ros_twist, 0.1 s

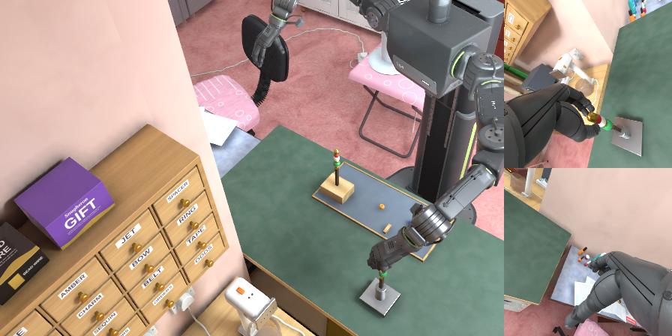R 457 -350 316, 0 0 -100, 100 0 0, 81, tips 13 -10 103, 18 89 104, 3 90 105, -11 90 102, -24 88 86. L 647 443 214, -1 1 -100, -88 48 1, 22, tips 13 -22 104, 20 -56 105, 5 -57 106, -8 -34 55, -18 -33 49. Base. Camera 1162 920 1433, -26 -60 -76, -83 53 -14

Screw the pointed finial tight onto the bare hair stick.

right_twist: {linear: {x: -0.005, y: 0.004, z: 0.003}, angular: {x: 0.00, y: 0.00, z: 0.00}}
right_gripper: {position: 0.081}
right_thumb: {thumb_x: 0.000, thumb_y: 0.000, thumb_z: 0.000}
right_index: {index_x: 0.000, index_y: 0.000, index_z: 0.000}
right_middle: {middle_x: 0.000, middle_y: 0.000, middle_z: 0.000}
right_ring: {ring_x: 0.000, ring_y: 0.000, ring_z: 0.000}
right_little: {little_x: 0.000, little_y: 0.000, little_z: 0.000}
left_twist: {linear: {x: -0.004, y: -0.005, z: -0.002}, angular: {x: -0.02, y: 0.02, z: 2.00}}
left_gripper: {position: 0.022}
left_thumb: {thumb_x: 0.000, thumb_y: 0.000, thumb_z: 0.000}
left_index: {index_x: 0.000, index_y: 0.000, index_z: 0.000}
left_middle: {middle_x: 0.000, middle_y: 0.000, middle_z: 0.000}
left_ring: {ring_x: 0.000, ring_y: 0.000, ring_z: 0.000}
left_little: {little_x: 0.000, little_y: 0.000, little_z: 0.000}
cmd_vel: {linear: {x: 0.000, y: 0.000}, angular: {z: 0.00}}
